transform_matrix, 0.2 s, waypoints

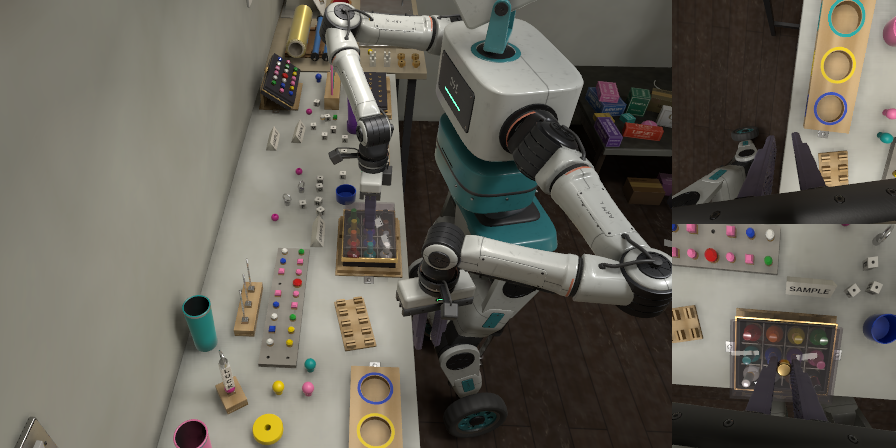R 328 38 97, -1 0 -100, -28 -96 0, 21. L 299 419 123, 0 0 -100, 100 5 0, 25. Base. Camera 578 1018 1029, -12 -72 -69, -99 17 0
right matrix: 0.961 -0.277 -0.007 0.328 -0.277 -0.961 -0.002 0.038 -0.006 0.004 -1.000 0.097; gripper: 0.021
left matrix: -0.052 0.999 -0.003 0.299 0.999 0.052 0.000 0.419 0.000 -0.003 -1.000 0.123; gripper: 0.025
base: 0.000 0.000 0.000

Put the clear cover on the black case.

right matrix: 0.962 -0.273 -0.009 0.328 -0.273 -0.962 -0.003 0.038 -0.008 0.005 -1.000 0.096; gripper: 0.036
